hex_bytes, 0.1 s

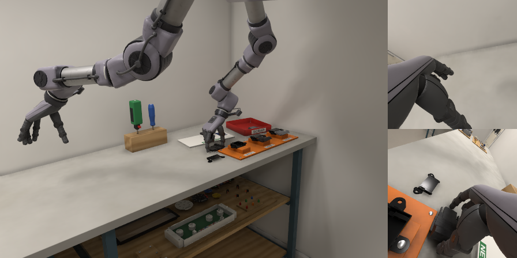R 77 484 1319, 4 100 -4, -83 1 -56, 50, tips 15 2 125, 25 91 126, 5 44 74, -11 40 66, -27 38 59. L -473 302 938, 0 100 0, 98 0 -18, 96, tips 15 12 123, 26 -105 124, 5 -106 125, -16 -106 122, -40 -102 103. Base. Camera 1298, -1 29 96, 100 3 0

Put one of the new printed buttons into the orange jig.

8008008008008008008708018138007FD7E47FF800800800800800800800800800800800800800800800000800800800800800800800800800800800800800800800800800800
